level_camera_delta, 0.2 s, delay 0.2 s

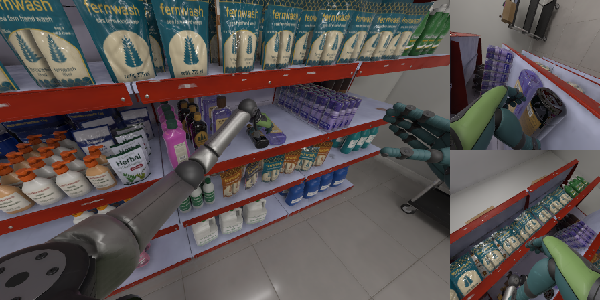R 318 143 250, -81 -8 58, 57 -35 74, 96, tips 15 -12 123, 21 106 124, 4 106 125, -13 107 122, -28 104 102. L 172 403 674, -10 85 52, -98 1 -21, 81, tips 15 1 125, 21 -94 126, 4 -95 125, -12 -96 122, -27 -93 108. Camera 465, 0 61 79, 100 0 0

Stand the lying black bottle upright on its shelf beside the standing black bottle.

L495524523500500500498t500499500i500501499m500503500r500502500l499504501
